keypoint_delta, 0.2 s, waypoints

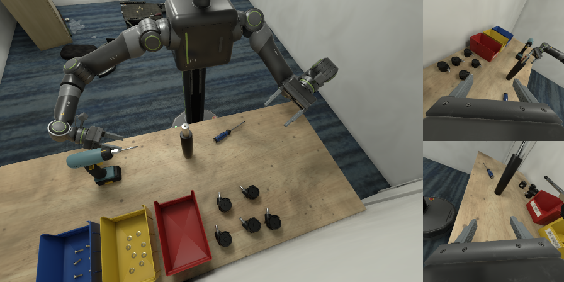R -347 741 387, 89 46 2, 26 -47 -85, 76. L 270 530 417, -69 50 -53, -69 -22 69, 90. Camera 841, 6 87 49, 100 -6 0

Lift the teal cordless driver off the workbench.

R479521508527476469483489456 L460513462495488506483474492
